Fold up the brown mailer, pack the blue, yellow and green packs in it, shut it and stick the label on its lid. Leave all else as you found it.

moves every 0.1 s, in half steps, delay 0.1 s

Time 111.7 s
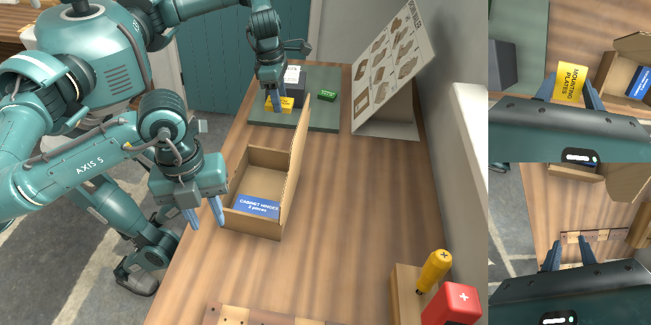C543 R480620338517598495598483505033e401592327 L515633439520598495472500404049e501583517

L484512395500502500500
L497512390
L501514387
L503516387498502498500
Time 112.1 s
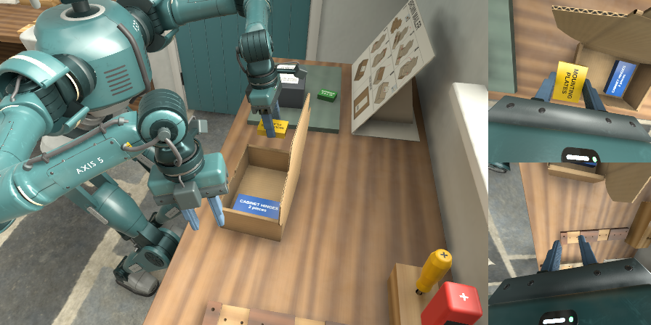C543 R480620338517598495598483505033e401592327 L512635418520598495471501404049e500583499

L504522393
L507542417
L508566445
L509590471
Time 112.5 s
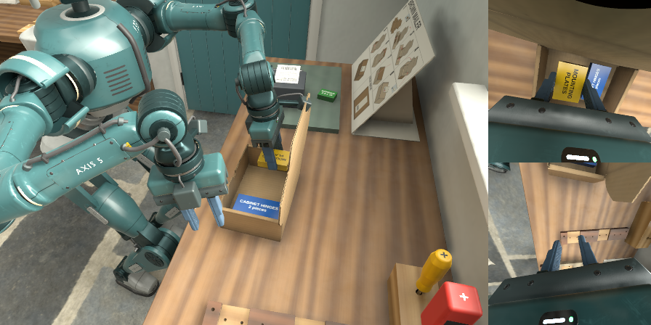C543 R480620337517598495598483505033e401592327 L512643397520598495471501404049e494587477

L507600491
L506576501
L504544504
L502526502
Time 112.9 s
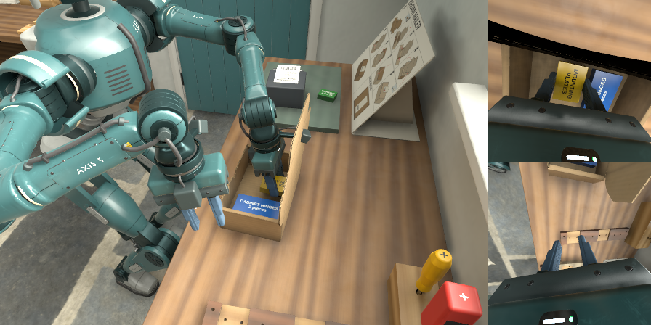C543 R480620338517598495598483505033e401592327 L513660395520598494471500404049e492597472

L500524502
L500514500
L500504500
hold
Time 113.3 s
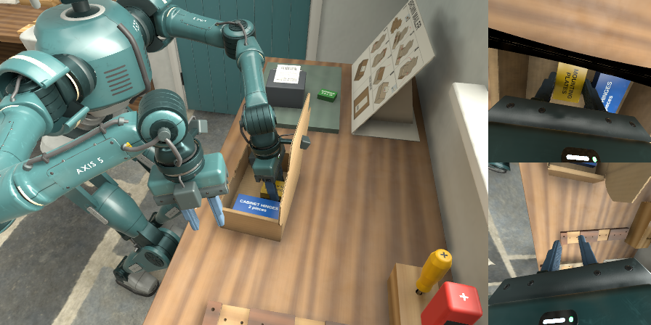C543 R480620338517598495598483505033e401592327 L513664395520598494470500404049e492600472

hold
L500500500500500500510
L500500500500500500509
hold
hold
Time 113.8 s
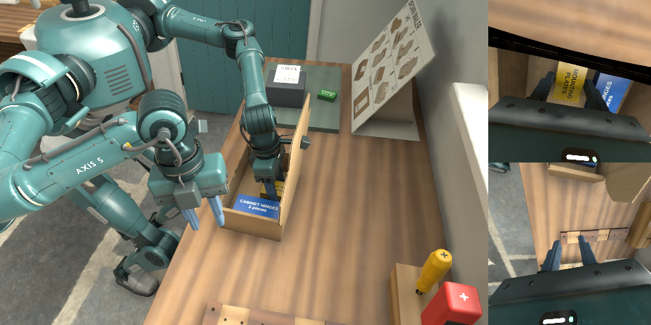C543 R480620338517598495598483505033e401592327 L513664395520598494471500404058e492600472

L498492500
L494448503
L493404505
L492396521500496502500
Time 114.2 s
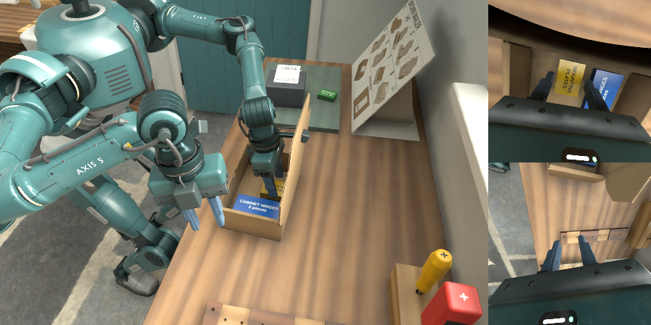C543 R480620337517598495598483505033e401592327 L513656395520598494470500404058e493597473

L491412541500488502500
L496438573500476502500
L500462601500466504504
L501472615501462506500
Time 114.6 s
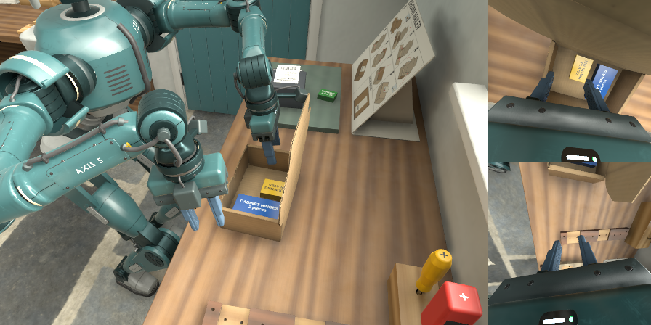C543 R480620337517598495598483505033e401592327 L512639407520598496483499402058e496586482

L501476617501462506505
L506478618503462506500
L513482615503460506503
L535488609500460504500
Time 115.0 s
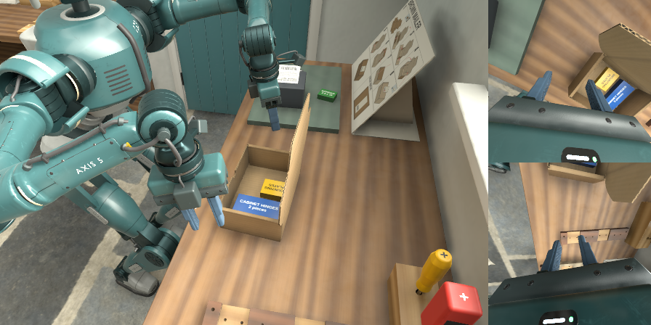C543 R480620338517598495598483505033e401592327 L514633436516599502515500401069e501582510

L554494602498460504500
L568500597498462504500
L575502594498462504504
L577502594498462504500e490500550
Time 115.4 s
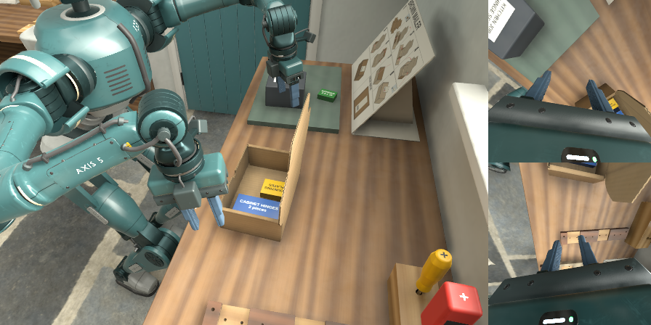C543 R480620338517598495598483505033e401592327 L526633454513599504539499408072e500583523

L575500594500462504500e489500544
L575498592498462502500
L575504592498462502504
L575508590498462502500
